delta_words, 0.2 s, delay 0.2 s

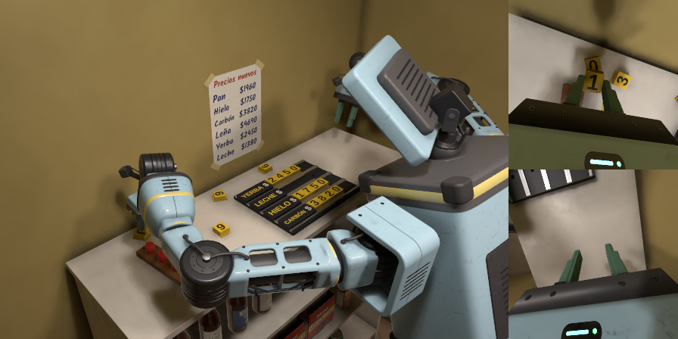R 309 653 1399, -25 94 -24, -69 0 73, 44. L -290 700 894, -28 93 24, 65 0 76, 33. Base. Camera 766, -1 52 85, 100 1 0

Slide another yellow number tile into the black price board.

R right 0 tipaway 0 L right 111 away 69 tipaway 1 cw 2 close 8 B500500500
